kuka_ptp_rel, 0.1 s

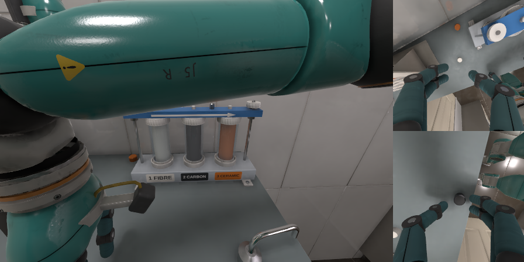R joints 85 10 -81 94 -105 84 90, 301 116 838, 0 0 -100, -98 -19 0, 40, tips 0 -29 145, 12 28 146, -12 28 146. L joints 89 61 -63 88 -84 98 -71, 507 234 1043, 0 -1 -100, -47 -88 1, 37, tips 0 28 145, 12 -27 147, -12 -27 147. Torso joints 485. Base. Camera 201 -4 1077, 92 -4 -39, -5 -100 0

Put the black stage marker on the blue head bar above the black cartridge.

R: PTP_REL {A1 -0.43, A2 -0.36, A3 -0.80, A4 -0.33, A5 -1.01, A6 -0.56, A7 0.21}
R: GRIP(39.8)
L: GRIP(37.7)
